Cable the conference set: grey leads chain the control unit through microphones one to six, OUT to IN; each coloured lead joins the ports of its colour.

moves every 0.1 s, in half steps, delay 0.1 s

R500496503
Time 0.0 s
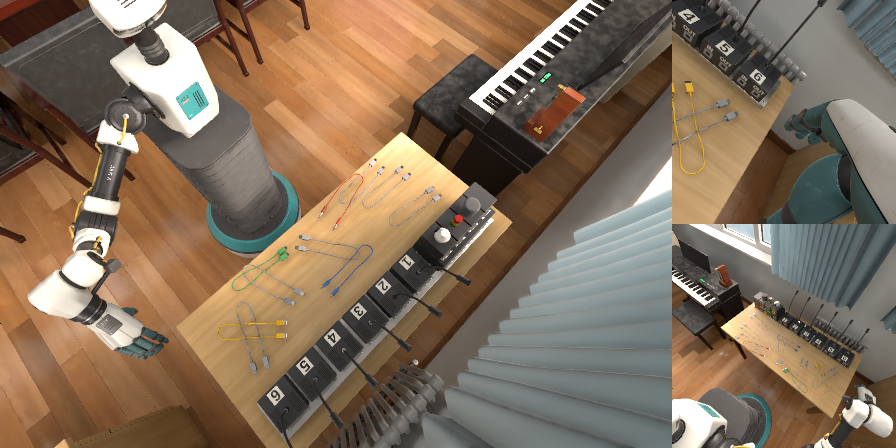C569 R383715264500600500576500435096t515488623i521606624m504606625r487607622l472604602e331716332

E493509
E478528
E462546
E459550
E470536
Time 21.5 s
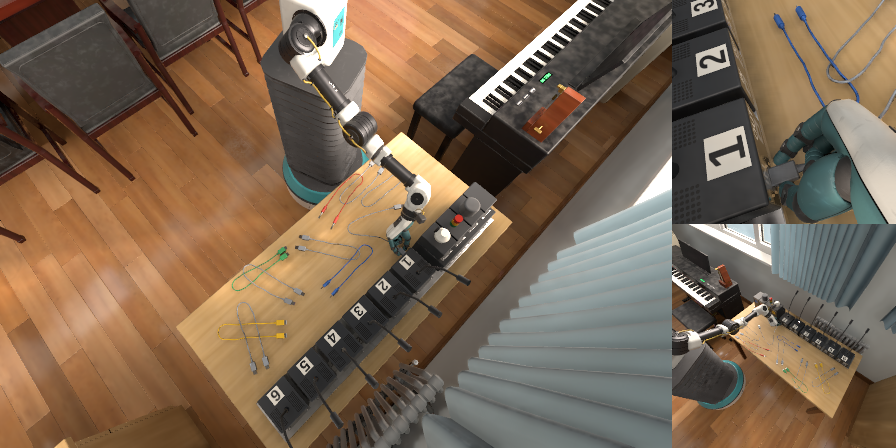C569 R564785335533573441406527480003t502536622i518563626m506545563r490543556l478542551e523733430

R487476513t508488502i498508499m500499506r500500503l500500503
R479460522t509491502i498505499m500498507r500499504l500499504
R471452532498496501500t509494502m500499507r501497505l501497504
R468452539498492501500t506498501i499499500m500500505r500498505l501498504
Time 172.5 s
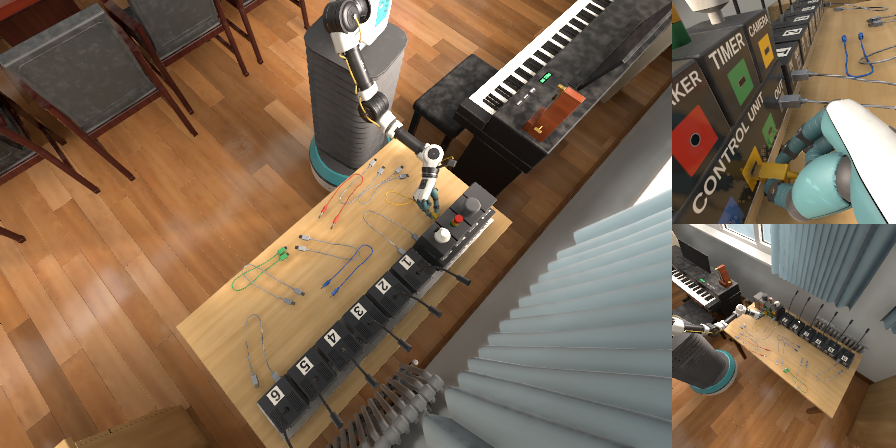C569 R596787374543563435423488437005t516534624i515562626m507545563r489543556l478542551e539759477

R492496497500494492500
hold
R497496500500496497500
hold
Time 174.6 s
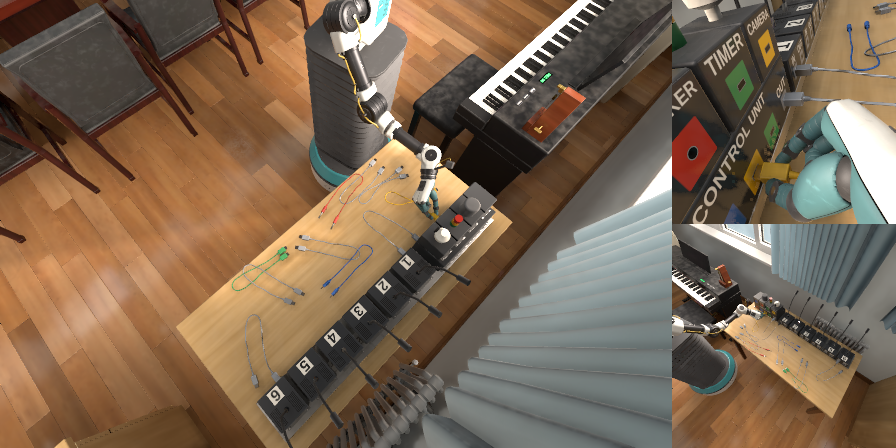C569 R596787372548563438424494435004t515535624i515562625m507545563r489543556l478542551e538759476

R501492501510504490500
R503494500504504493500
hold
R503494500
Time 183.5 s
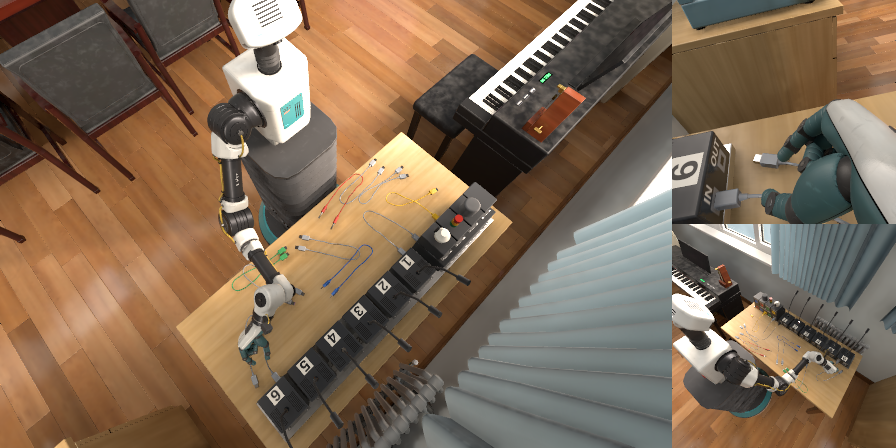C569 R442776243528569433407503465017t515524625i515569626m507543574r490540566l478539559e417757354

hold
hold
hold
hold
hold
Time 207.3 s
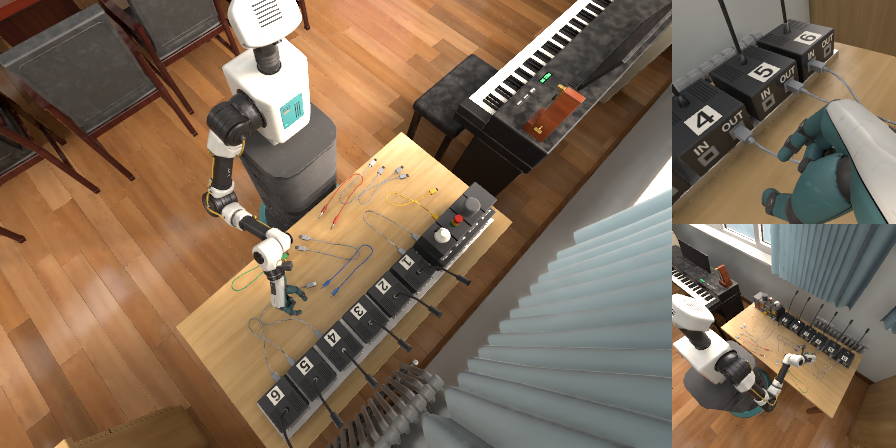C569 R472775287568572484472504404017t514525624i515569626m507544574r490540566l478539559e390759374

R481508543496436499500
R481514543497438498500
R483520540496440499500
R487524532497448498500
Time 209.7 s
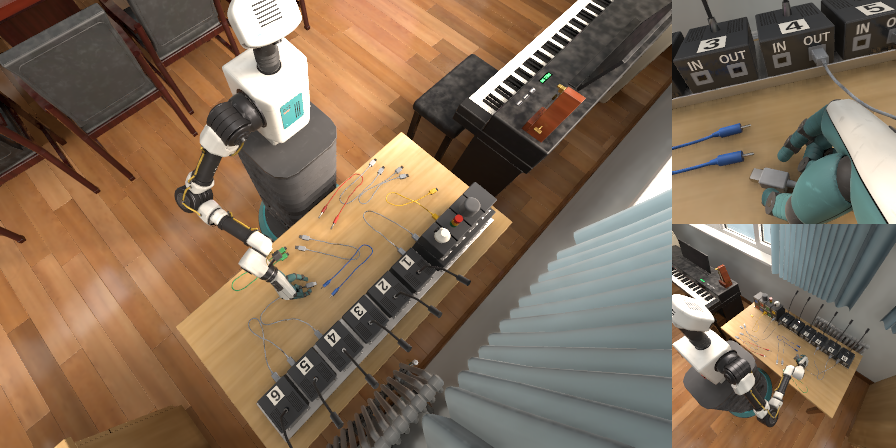C569 R476795304568571521530500404017t514525624i515569626m507544574r490540566l479539559e380754376

hold
hold
R502500501
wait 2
Rt499505500i500494500
hold
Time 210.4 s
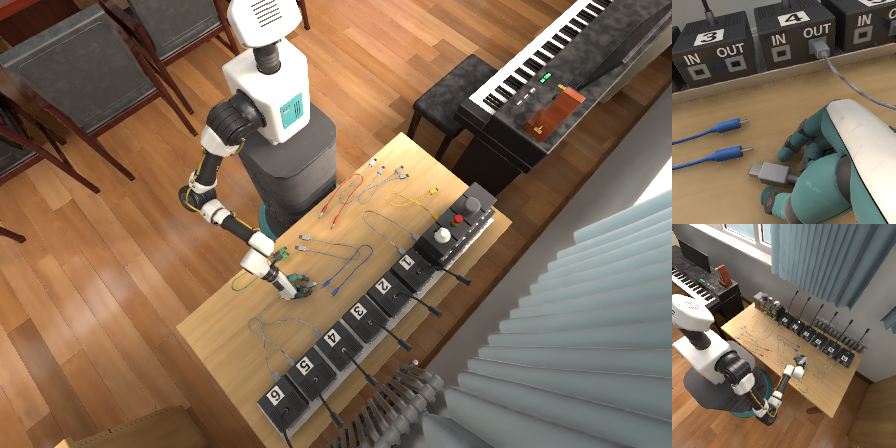C569 R476796304568571521530500404016t516525624i515569626m507544574r490540566l479539559e381755376

Ri500494500
Rt499505500i500493500
Ri501493500
Rt499505500i501493500
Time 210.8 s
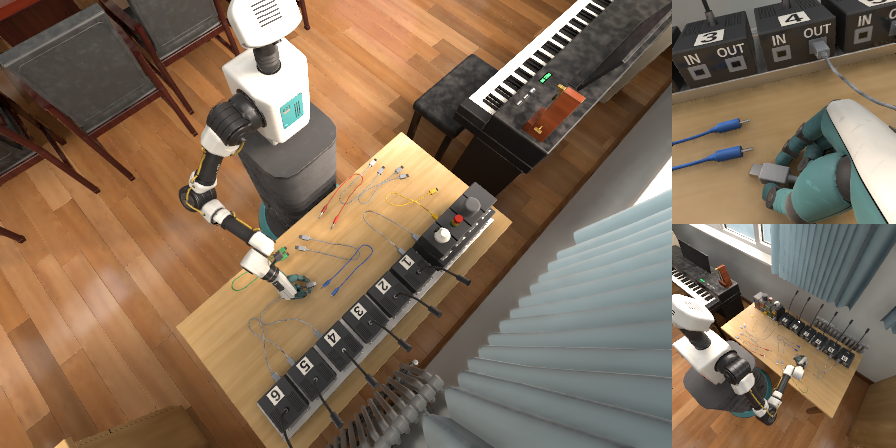C569 R477796304568571521530500404008t516530625i515561626m507544574r490540566l479539559e381755376

Rt500506498i501492497
Rt501516494i503484493m500500497r500500498l500500498
Rt502525490i505476489r500500497
Rt502526490i505476489m500500497r500500497l500500497
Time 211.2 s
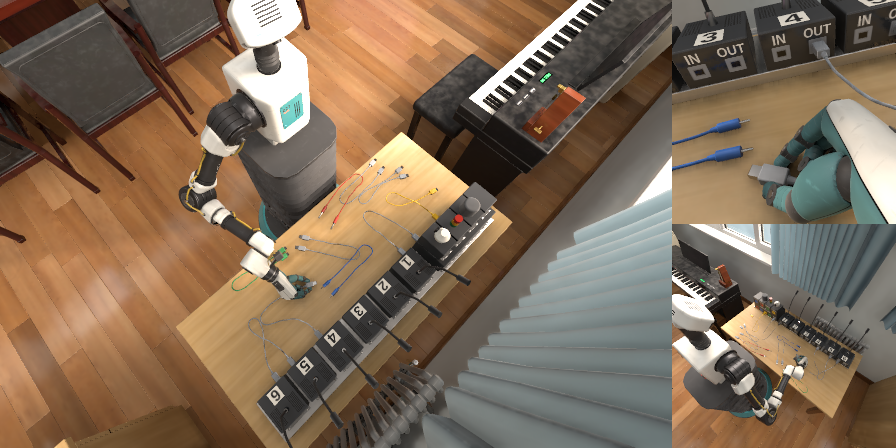C569 R476796304568571521530500404005t516531624i516559625m507544572r490540565l479539558e381755376

R502490501t500519494i503483493m500500497r500500497
R502474501t500511497i502489497m500500497r500500497l501501498
R507444497500506500500m500500497r500500497l501501498
R517412490500516500500i502489496m500500497r500500497l500501498
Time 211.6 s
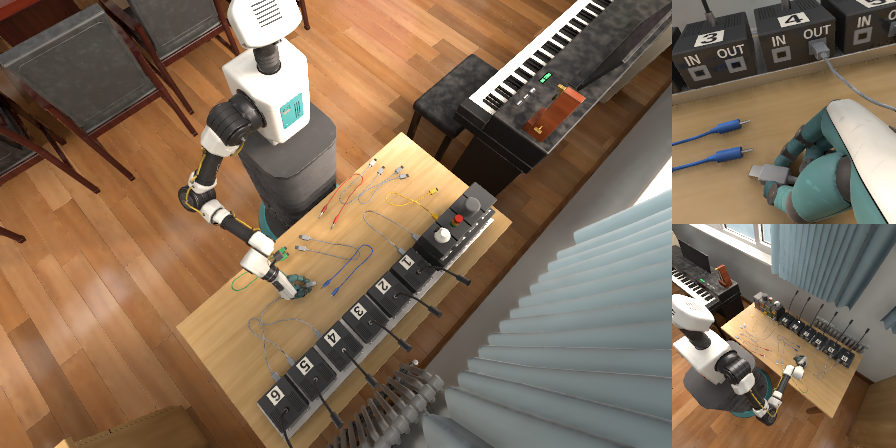C569 R476793304568571521529500404006t515531624i516559626m507544569r491540561l479540555e379753375

R527392480499530502500m500500497r500500497l500500498
R532386469499542502500
R525404456500552500500t501513496i502487496m500500497r499501498l500501498
R505436442501558498500t501516495i502485495
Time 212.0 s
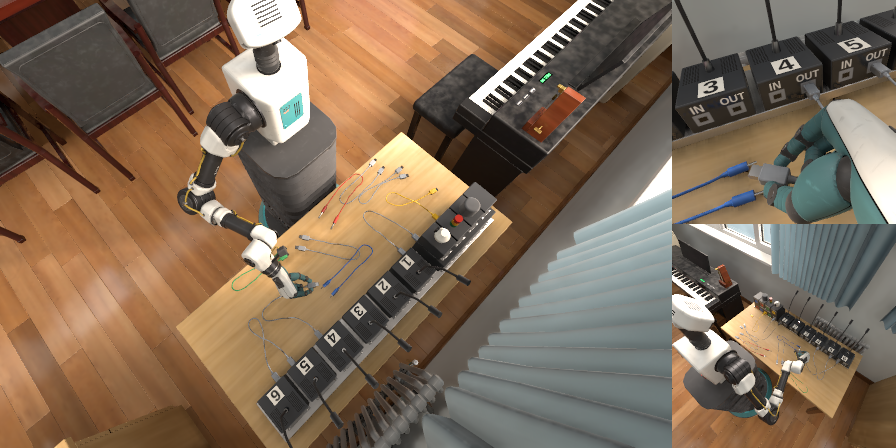C569 R481774299570571506509500400006t515531624i516559626m507544565r491540558l479540553e387757373

R482476430500562500500t502518494i503482493m500501498
R460512419500564500500t502520493i504480492r500502499
R447538417500564500500t502523491i504478490l500500499
R439552414499564502500t503525490i504475489
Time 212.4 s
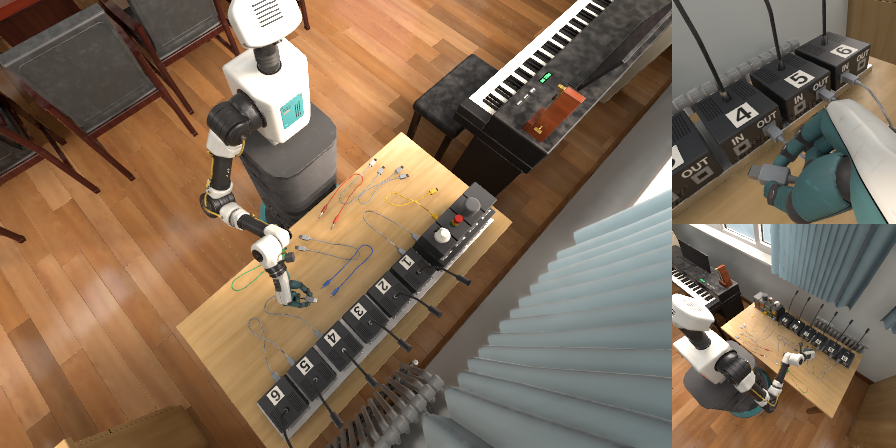C569 R477771284567571479469500405005t515532624i518559626m507545563r490542556l478542552e400764374

R443554412499562502500r500501499
R451556408499560502500t506524491
R475552415499548502500
R507544429499528502500
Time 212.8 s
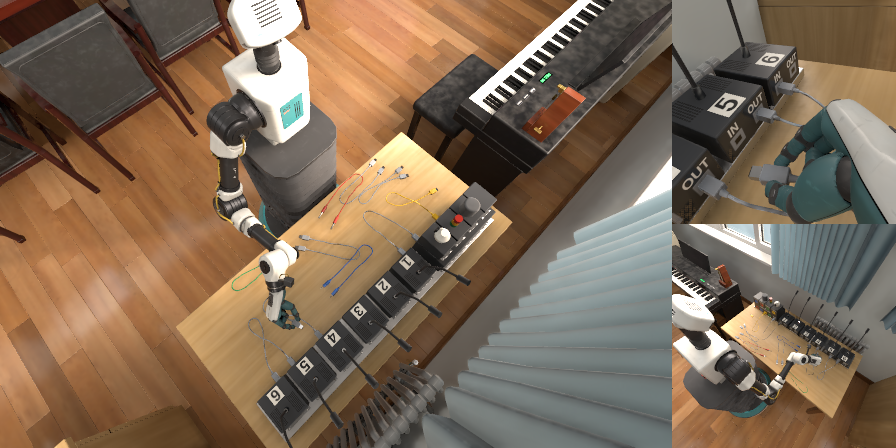C569 R466781266553571454435500424005t516532624i516559626m507545563r490543556l478542551e413766370

R528528448500512500500
R527514466
R519502481
R507498493t501518494i503482493
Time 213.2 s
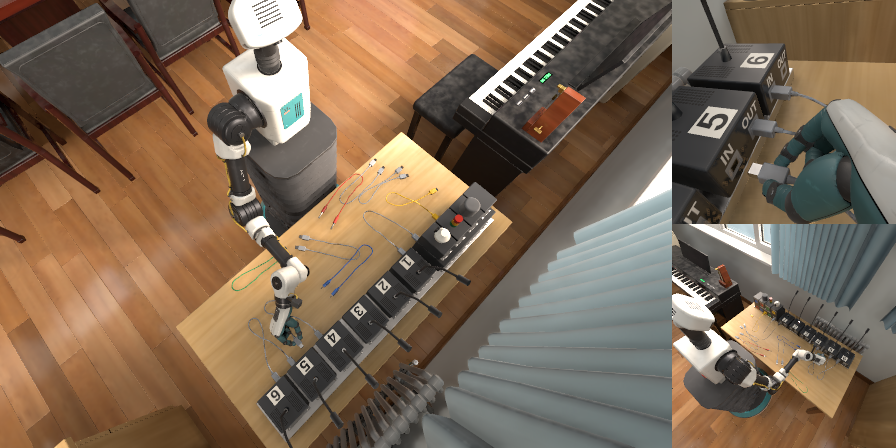C569 R470786256549571449428500430005t517532624i516559626m507545563r490543556l478542551e423765366

Rt500511497i502489496m500500499
hold
hold
hold
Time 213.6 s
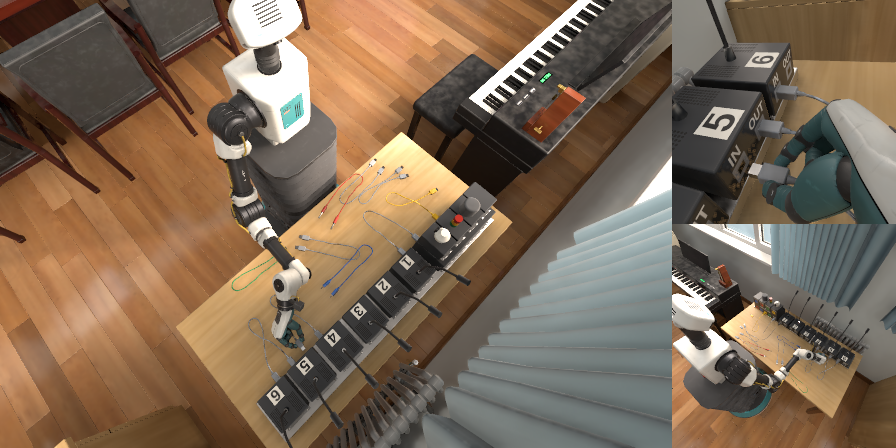C569 R470786255549571450428500430006t517531624i516559626m507545562r490543556l478542551e424765366

hold
hold
R498496503
hold
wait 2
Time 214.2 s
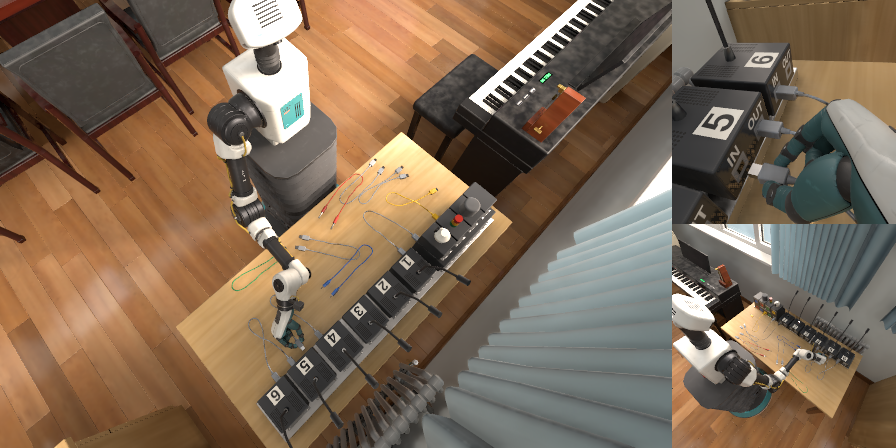C569 R470786255549571450428500430006t517531624i516559625m507545562r490543556l478542551e423765366

R503496500499498502500
R505496496498496503500
R507496493496496505500
R509498491498496503500
R509498491
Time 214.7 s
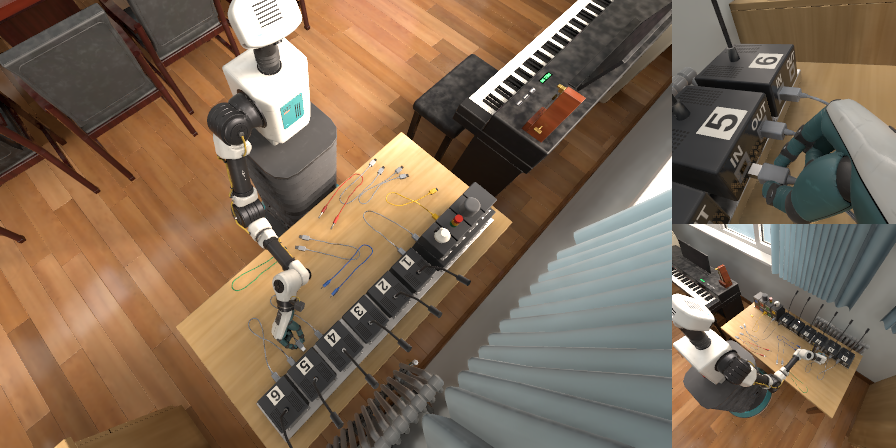C569 R471787254549571450430498429006t517531624i516559625m507545562r490543556l478542551e425764365

R507496493
R506496495
R507494497
R506496499
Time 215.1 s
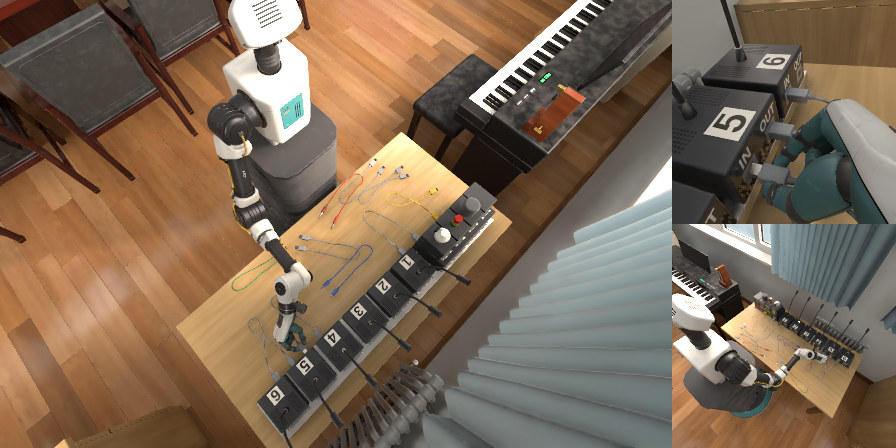C569 R472787253549571450430497428006t516531624i516559625m507545562r490543556l478542551e426764364

Rt501513496i502488496m500500501
Rt501516495i503485495
Rt501518494i503482494
Rt502520493i503480492
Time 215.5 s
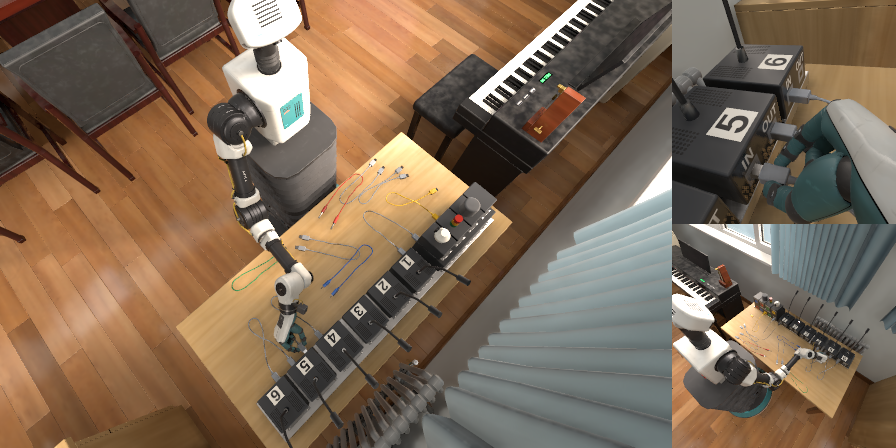C569 R473787252549571450430497428006t516532624i516559626m507545563r490543556l478542551e427764364

Rt503522492i504477490
Rt503525490i505474488
R502496501501504498500t503526490
R503496500502508497500
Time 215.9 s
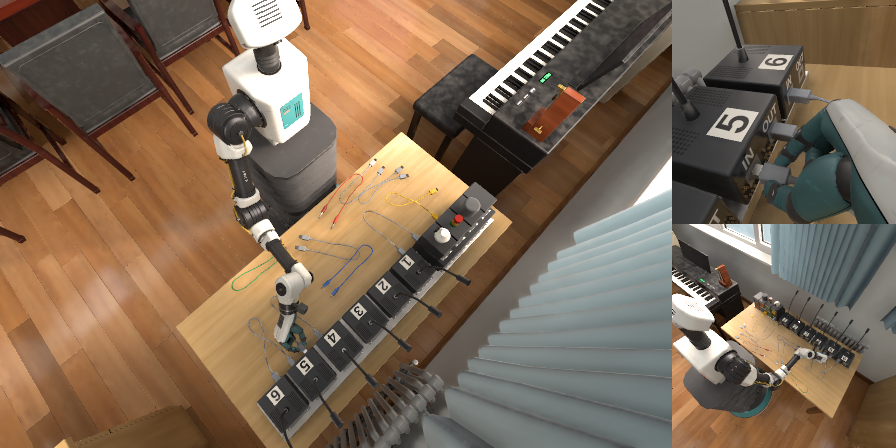C569 R473787252549571450430497428005t516532624i516559626m507545563r490543556l478542551e427764364

R506496499504510495500
R510496497504512495500
R511496495504512495500
R512496494504512495500
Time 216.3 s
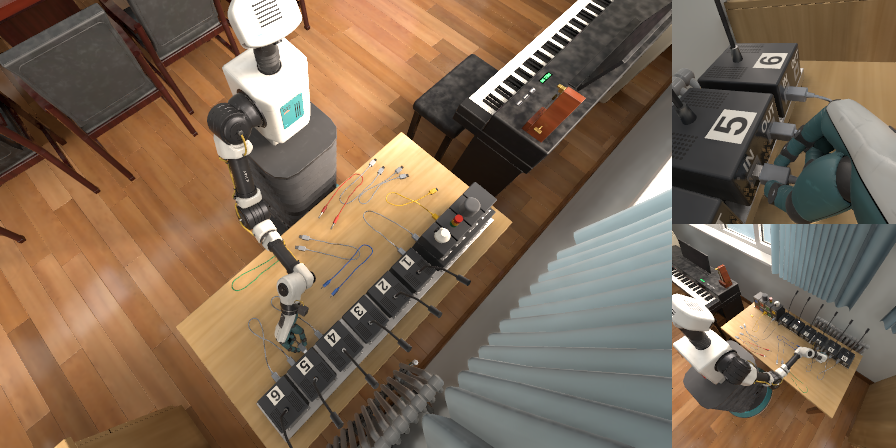C569 R473786252547571448425501433005t515532624i516559626m507545563r490543556l478542551e430763363

R513496492505514494500
R517494490505514494500
R517496490505514494500
R517496490503512492500t508525490
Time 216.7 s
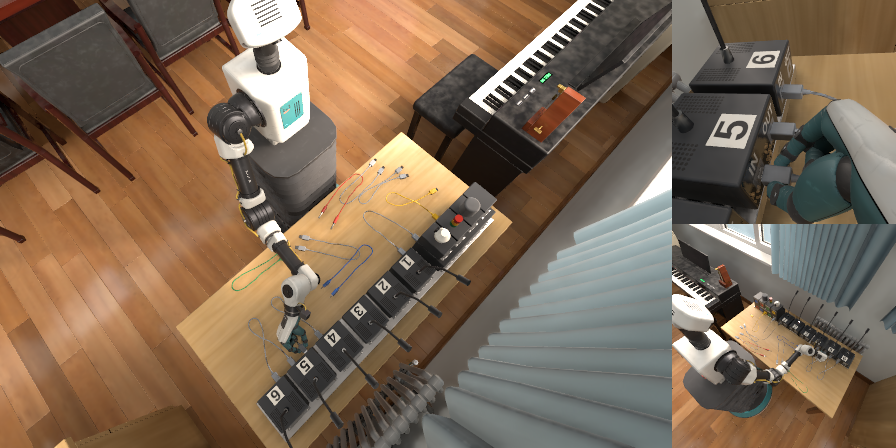C569 R474786251545571446420506440005t512533624i516559626m507545563r490543556l478542551e435762361

R516498492502512494500
R513496492502510494500
hold
hold
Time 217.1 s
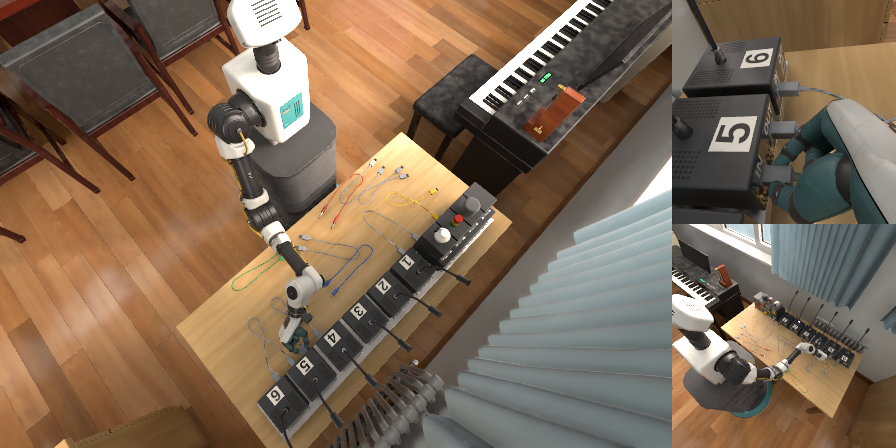C569 R475786251543571445416510447004t511534623i516560626m507545563r490543556l478542551e438761360

R515498489t511524490
R518498486
Rt506524491i505473488
hold
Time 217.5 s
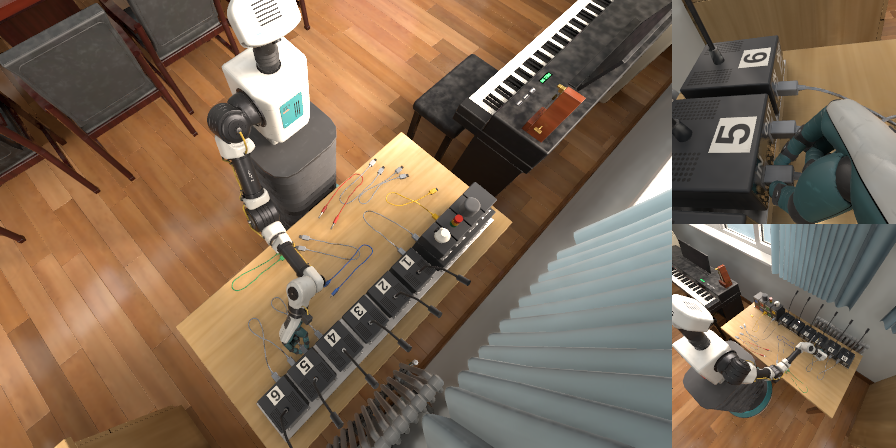C569 R475786250543571445416510447004t511534623i516560626m507545563r490543556l478542551e438760360

R517498487
hold
hold
R509498494t507517495i504479492
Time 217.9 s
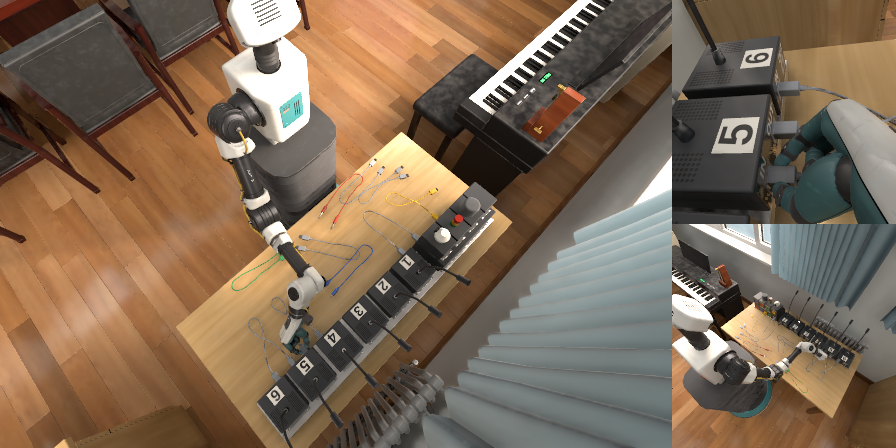C569 R476786250543571445416510447003t508535622i516560626m507545563r490543556l478542551e439760359

R504498498t502506499i501493498
R500496500499500502500t500499500i499501500
R499494502499500502500t500497500i499503500
R495486506t500495500i499504500
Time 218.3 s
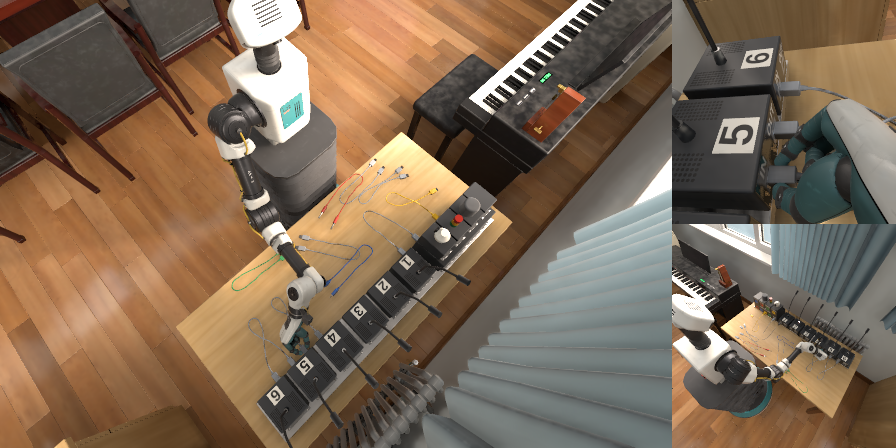C569 R476786250543571445416510447007t507532623i515562626m507545563r490543556l478542551e438761360

R489472515t504491501i499508499m500498503r500498504l500499504
R474452528t506494501i500506499m500499504r500499503l500499503
R462440542500498500500m499499507r500498506l501498505
R462446542500486500500t503499501m499500506r500499504l500500503
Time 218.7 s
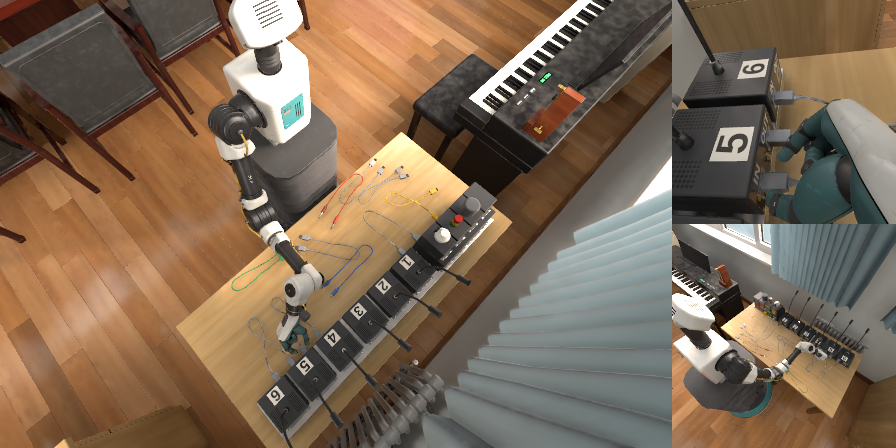C569 R472779254543571444416509447016t513525624i515569625m507544568r490541560l478540554e432762361

R470462538499474502500t502500501m500500503l500500503
R483482527499466502500i500499500m500500502r500500502l500500502
R490492520499464502500t501500500m500500502r500500502
R495496514499464502500m500500502r500500502l500500501
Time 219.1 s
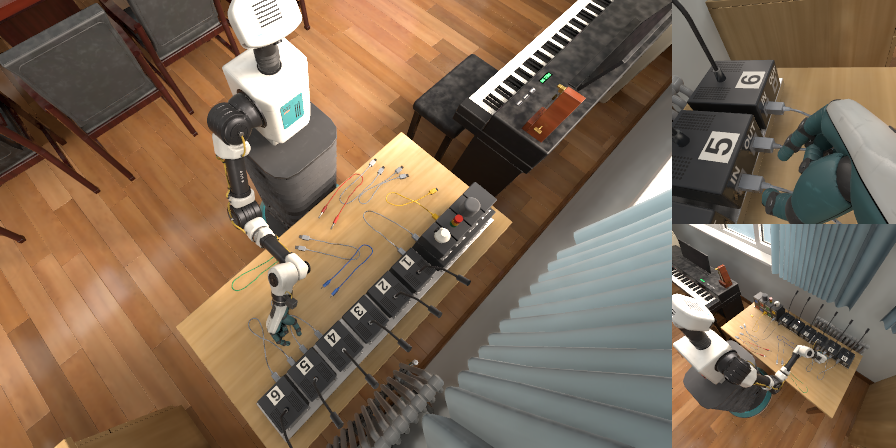C569 R468774260552571453428508432017t515525624i515569625m506543572r490540564l478540558e418763363

R496500512499466502500m500500502r500500502l501500501
R500500510497472500500m500500502r500500502
R501500508497478500500
Rl500499501
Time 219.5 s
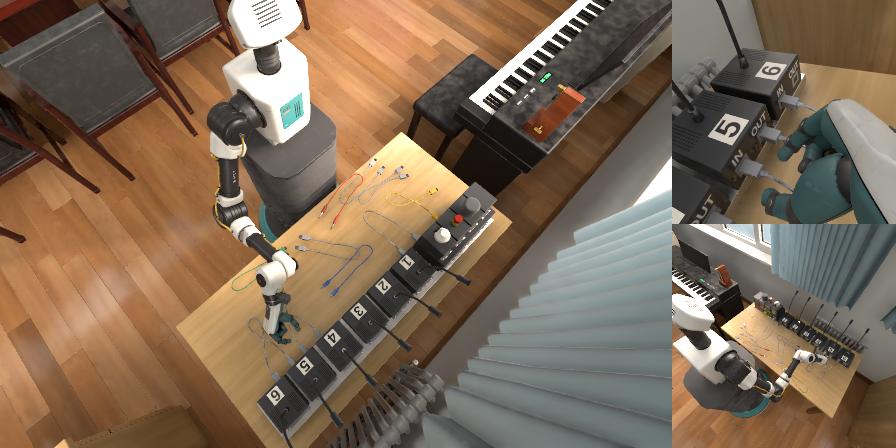C569 R468775262560571463442507419017t515525624i515569625m506543574r490540566l479540559e408761363

R499496504500494500500
hold
hold
hold
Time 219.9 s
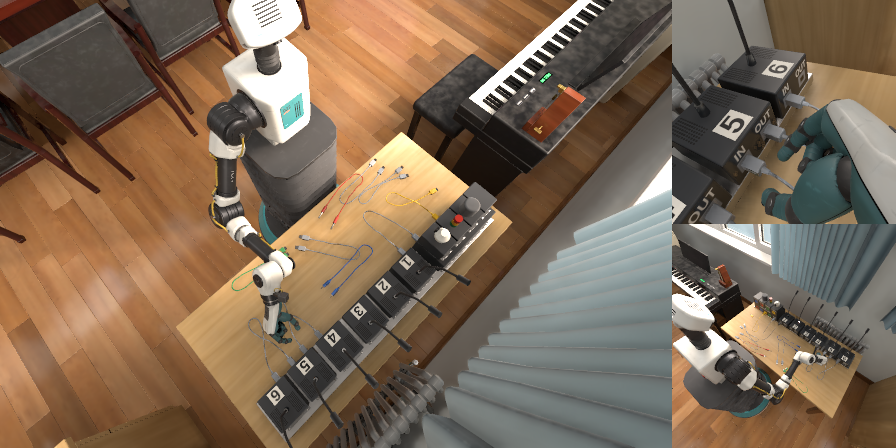C569 R468775262561571465444507417017t515525624i515569625m506543574r490540566l479539560e406761363

B497501500
B488504500
B475508500
B462513499
B451517499
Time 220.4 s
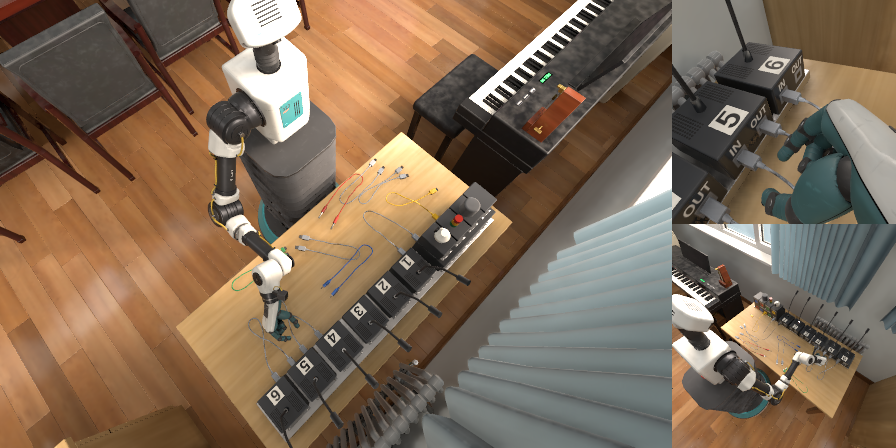C569 R465776267561571465444507417017t515525624i515569625m506543574r490540566l479539560e401760372

B444520499
B439521499
B439521498
B441520498
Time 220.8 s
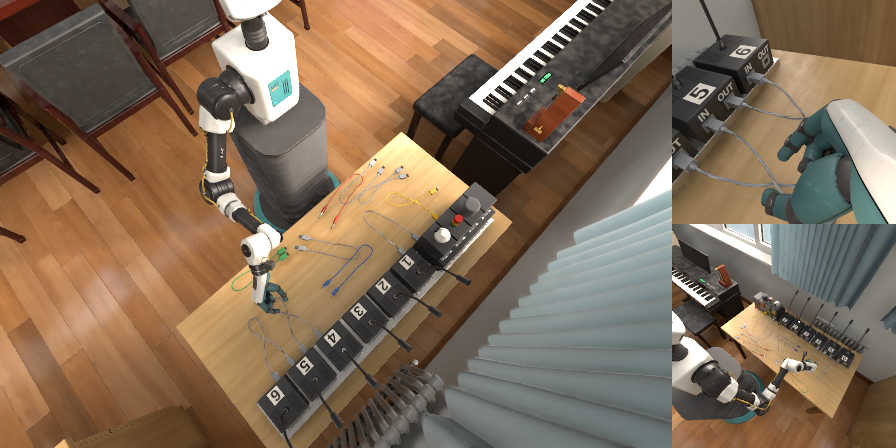C569 R453775291561571465444507418017t515525624i515569625m506543574r490540566l479539560e390761395

B447518499
B455515499
B465512499
B478508500
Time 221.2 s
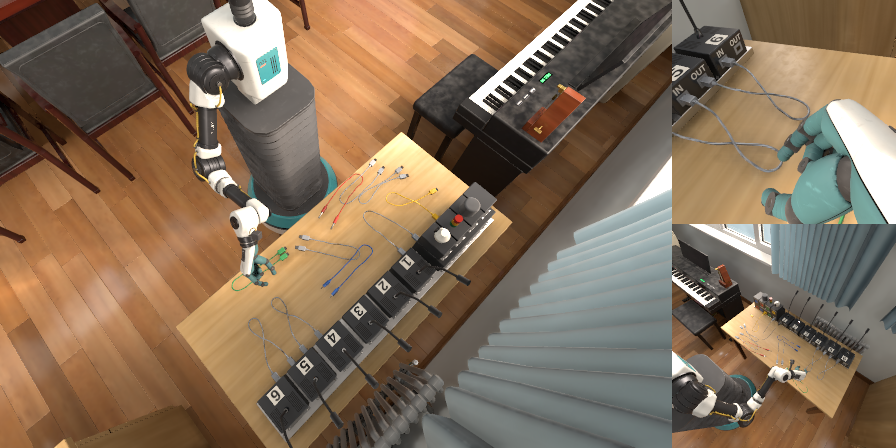C569 R443774311561571464443507418017t515525624i515569625m506543574r490540566l479539560e382761413

hold
hold
hold
hold
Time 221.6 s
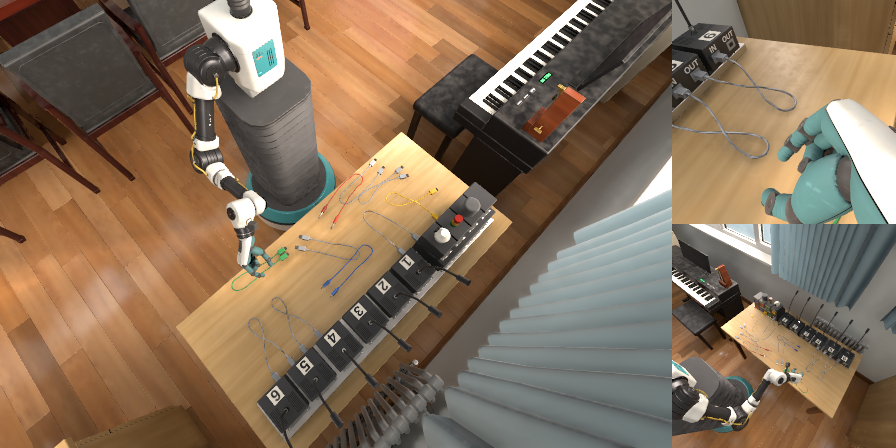C569 R442775314561571465443507418017t515525624i515569625m506543574r490540566l479539560e381761415

hold
hold
hold
hold
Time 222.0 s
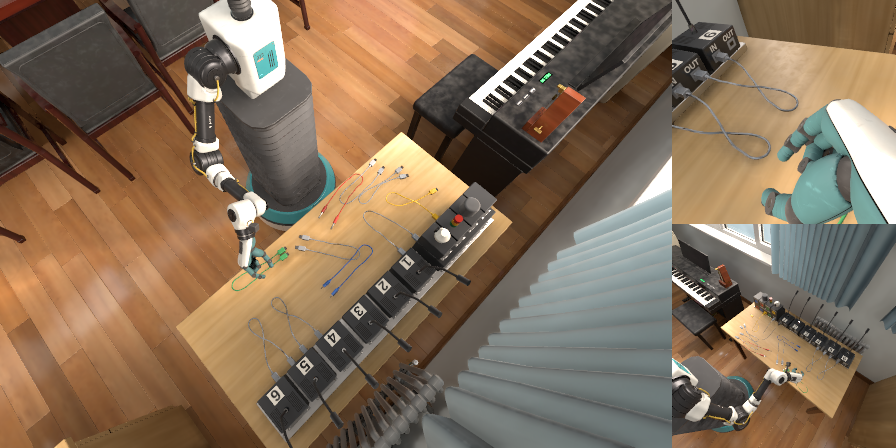C569 R442775314561571464443507418017t515525624i515569625m506543574r490540566l479539560e381761416

hold
R500498503500492500500
R498496506499482502500
R497496510497466500500
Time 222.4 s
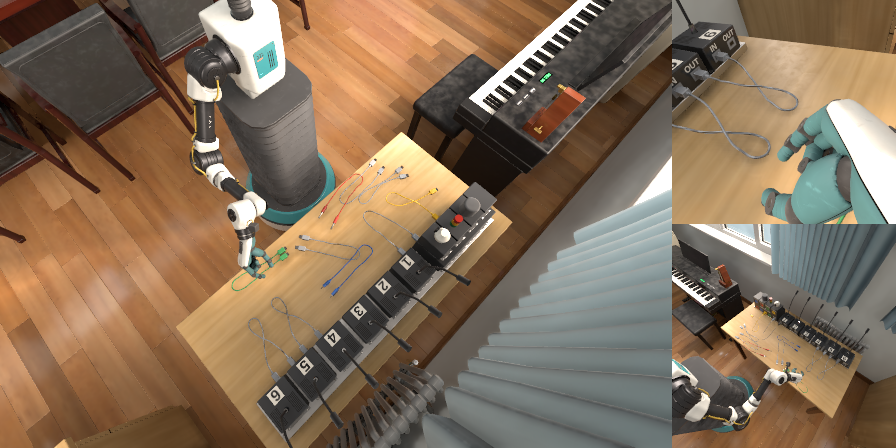C569 R442775314562571466446507416017t515525624i515569625m506543574r490540566l479539560e378760415

R498496513497452500500
R500496514497442500500
R498496516497438500500
R498498516497436500500
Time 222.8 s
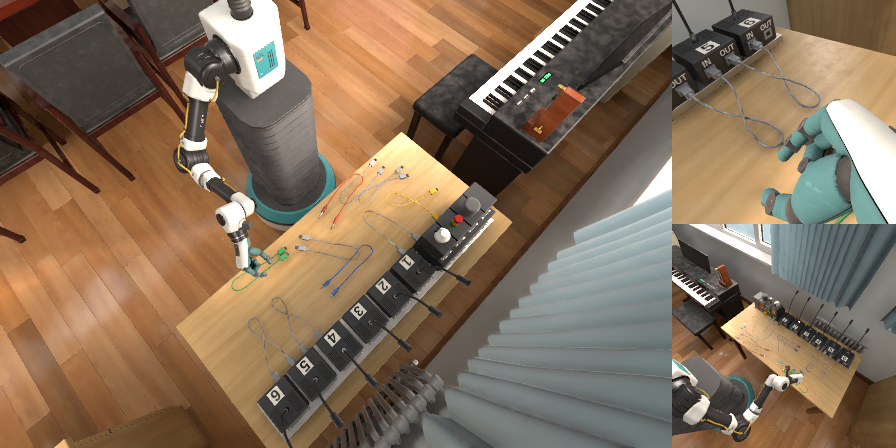C569 R442775317569571486474505404017t515525624i515569625m506543574r490540566l479539560e364750411

R500500514496436499500
R499504512496438499500
R499506512496442499500
R501510513496442499500
